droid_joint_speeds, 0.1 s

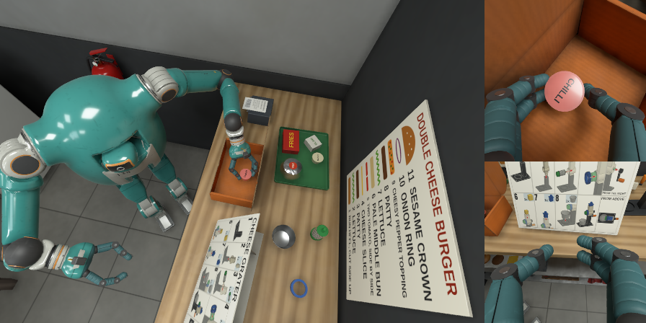R joints 34 43 6 133 66 -83 94, 465 -172 201, 60 59 -54, 70 -72 0, 31, tips 0 -25 146, 12 24 147, -12 24 147. L joints -1 62 10 133 55 -66 107, 408 344 46, 60 -19 -77, -31 -95 -1, 41, tips 0 29 145, 12 -29 147, -12 -28 147. Torso joints 467. Base. Camera 708 53 959, -35 31 -89, 63 78 3

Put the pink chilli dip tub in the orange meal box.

[0.00, 0.00, 0.00, 0.00, 0.00, 0.00, 0.00, 0.74, 0.000, 0.000, 0.000, 0.000, 0.000, 0.000, 0.000, 0.000, 0.000, -0.04, -0.09, -0.10, -0.09, -0.11, 0.11, -0.09, 0.79, 0.000, 0.000, 0.000, 0.000, 0.000, 0.000, 0.000, 0.000, 0.000, 0.000, 0.000, 0.000, 0.00]
